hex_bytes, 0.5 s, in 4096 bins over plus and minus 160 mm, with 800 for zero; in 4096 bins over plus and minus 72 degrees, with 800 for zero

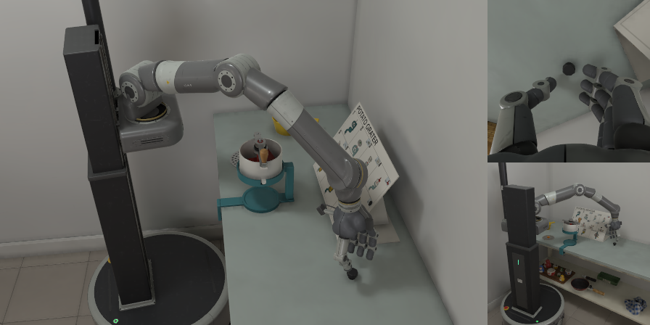R 275 1129 1060, 13 98 -11, 64 0 77, 45, tips 0 -36 175, 30 33 178, 0 33 178, -30 33 178. Base. Camera 1212, -2 60 80, 100 3 0

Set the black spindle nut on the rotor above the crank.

8238028CE800800800B37800800800800800800800800800800800800800800800
